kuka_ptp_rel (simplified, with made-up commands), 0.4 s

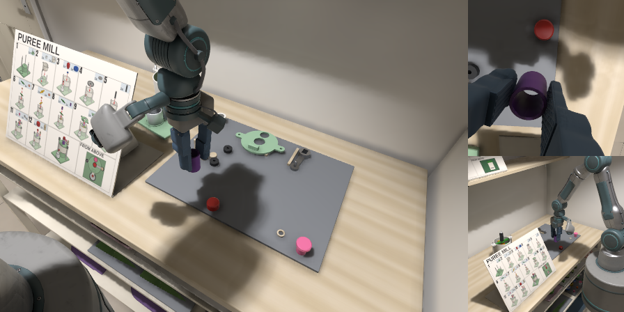R joints 4 18 130 0 31 -84, 431 -27 127, 1 0 -100, -98 17 -1, 31. Torso joints 234. Base. Camera 113 -322 546, 64 36 -68, 54 -84 6

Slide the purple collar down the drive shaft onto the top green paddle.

PTP_REL {A1 -6.81, A2 -2.06, A3 -9.77, A4 -0.27, A5 11.72, A6 7.88}
GRIP(26.9)
